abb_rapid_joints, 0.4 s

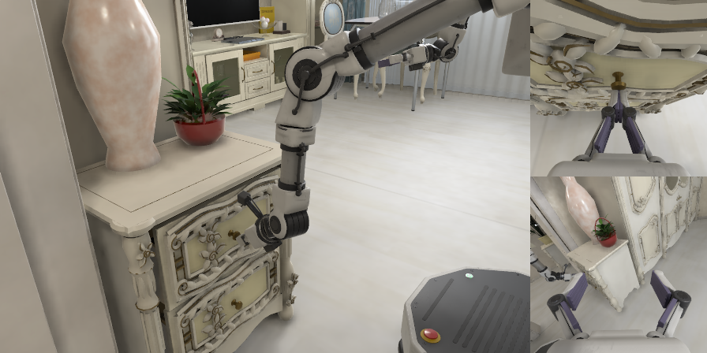R joints 109 42 94 87 -70 27, 597 -345 443, 65 75 -14, 70 -66 -28, 96. L joints 68 16 66 150 -54 18, 600 366 101, 79 -14 -59, -7 -99 14, 0. Torso joints 573. Camera -53 1012 687, 60 -68 -41, -76 -65 -3
T_ROB_R: MoveAbsJ [109.2,42.2,94.1,86.7,-69.8,27.3], vmax, fine, tool0;
T_ROB_R: g_MoveTo 96.0;
T_ROB_L: MoveAbsJ [67.6,16.3,66.1,150.2,-54.5,18.4], vmax, fine, tool0;
T_ROB_L: g_MoveTo 0.0;
Set_torso [573.3];

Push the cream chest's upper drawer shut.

T_ROB_R: MoveAbsJ [109.1,42.2,94.0,86.7,-69.9,27.3], vmax, fine, tool0;
T_ROB_L: MoveAbsJ [67.2,15.7,63.3,150.2,-52.6,19.6], vmax, fine, tool0;
T_ROB_L: g_MoveTo 0.8;
